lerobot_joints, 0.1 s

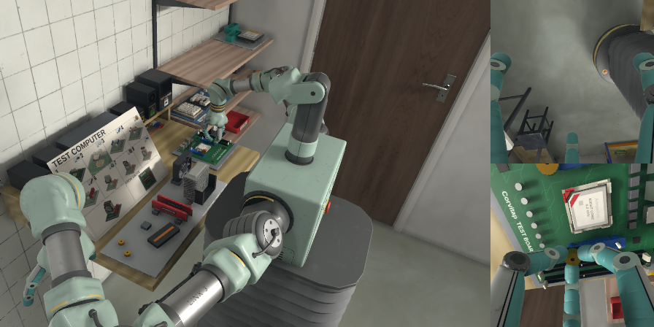R joints 96 65 -121 76 -102 77 -151, 474 -535 50, 0 0 -100, 73 -69 0, 13, tips 0 -14 145, 13 8 145, -13 7 145. L joints 137 81 -112 119 -124 137 -85, 329 427 307, 0 0 -100, 30 -95 0, 142, tips 0 82 147, 71 -41 147, -71 -41 147. Torso joints 374. Base. Camera -89 765 1011, 24 -76 -60, -92 -38 12
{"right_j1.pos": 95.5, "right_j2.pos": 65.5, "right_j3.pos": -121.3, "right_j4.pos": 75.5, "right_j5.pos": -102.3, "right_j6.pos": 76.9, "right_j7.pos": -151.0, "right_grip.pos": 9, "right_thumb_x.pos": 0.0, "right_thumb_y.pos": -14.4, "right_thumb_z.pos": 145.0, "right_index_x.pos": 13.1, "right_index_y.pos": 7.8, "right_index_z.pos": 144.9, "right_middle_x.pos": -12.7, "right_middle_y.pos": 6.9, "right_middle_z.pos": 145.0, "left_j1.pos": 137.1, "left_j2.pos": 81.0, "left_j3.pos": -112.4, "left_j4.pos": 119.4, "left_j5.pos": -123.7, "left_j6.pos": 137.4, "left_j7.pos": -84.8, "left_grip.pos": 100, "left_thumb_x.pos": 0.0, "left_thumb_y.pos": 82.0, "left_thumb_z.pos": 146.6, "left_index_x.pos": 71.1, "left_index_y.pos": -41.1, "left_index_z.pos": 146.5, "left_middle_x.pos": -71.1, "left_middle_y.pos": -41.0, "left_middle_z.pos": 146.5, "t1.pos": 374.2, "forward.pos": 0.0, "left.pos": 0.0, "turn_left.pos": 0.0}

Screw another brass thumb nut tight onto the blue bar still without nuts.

{"right_j1.pos": 95.8, "right_j2.pos": 65.6, "right_j3.pos": -121.6, "right_j4.pos": 75.7, "right_j5.pos": -102.2, "right_j6.pos": 76.8, "right_j7.pos": -115.6, "right_grip.pos": 0, "right_thumb_x.pos": 0.0, "right_thumb_y.pos": -8.9, "right_thumb_z.pos": 142.3, "right_index_x.pos": 5.0, "right_index_y.pos": 3.5, "right_index_z.pos": 140.5, "right_middle_x.pos": -5.0, "right_middle_y.pos": 3.4, "right_middle_z.pos": 141.4, "left_j1.pos": 137.7, "left_j2.pos": 80.8, "left_j3.pos": -112.9, "left_j4.pos": 119.2, "left_j5.pos": -123.5, "left_j6.pos": 137.5, "left_j7.pos": -84.8, "left_grip.pos": 100, "left_thumb_x.pos": 0.0, "left_thumb_y.pos": 82.0, "left_thumb_z.pos": 146.6, "left_index_x.pos": 71.1, "left_index_y.pos": -41.1, "left_index_z.pos": 146.5, "left_middle_x.pos": -71.1, "left_middle_y.pos": -41.0, "left_middle_z.pos": 146.5, "t1.pos": 372.8, "forward.pos": 0.2, "left.pos": 0.2, "turn_left.pos": 0.0}
